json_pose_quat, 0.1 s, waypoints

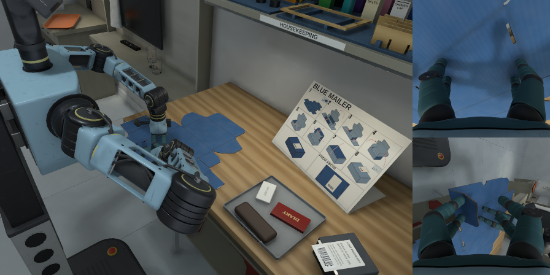R 295 -91 924, -3 73 -69, -2 68 73, 55, tips 19 -35 131, 19 36 131, -19 36 131, -19 -39 132. L 401 42 864, 1 0 -100, 52 85 0, 112, tips 18 65 131, 19 -66 131, -19 -66 131, -19 66 131. Base. Camera -59 -806 1642, 51 61 -61, 79 -61 4
{"right": {"position": [0.295, -0.091, 0.924], "rotation": [0.010, 0.014, -0.918, -0.397], "gripper": 0.055, "thumb": [0.019, -0.035, 0.131], "index": [0.019, 0.036, 0.131], "middle": [-0.019, 0.036, 0.131], "ring": [-0.019, -0.039, 0.132]}, "left": {"position": [0.401, 0.042, 0.864], "rotation": [0.003, 0.272, 0.962, 0.000], "gripper": 0.112, "thumb": [0.018, 0.065, 0.131], "index": [0.019, -0.066, 0.131], "middle": [-0.019, -0.066, 0.131], "ring": [-0.019, 0.066, 0.131]}, "base": [0.000, 0.000, 0.000]}

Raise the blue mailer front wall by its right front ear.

{"right": {"position": [0.283, -0.127, 0.906], "rotation": [0.011, 0.013, -0.877, -0.480], "index": [0.019, 0.035, 0.131], "middle": [-0.019, 0.035, 0.131], "ring": [-0.019, -0.037, 0.131]}, "left": {"position": [0.399, 0.041, 0.855], "rotation": [0.000, 0.270, 0.963, 0.001], "gripper": 0.100, "thumb": [0.019, 0.062, 0.132], "middle": [-0.019, -0.063, 0.132], "ring": [-0.019, 0.060, 0.132]}}
